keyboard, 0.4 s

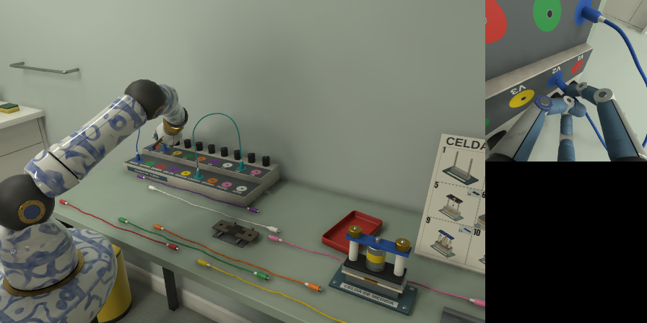R -314 536 1382, -34 62 70, -28 -78 56, 10, tips 0 22 119, 8 4 143, -6 4 142. Base. Camera 626, -2 41 91, 100 5 0

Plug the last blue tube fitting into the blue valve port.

> f1 middle -1 -1 0
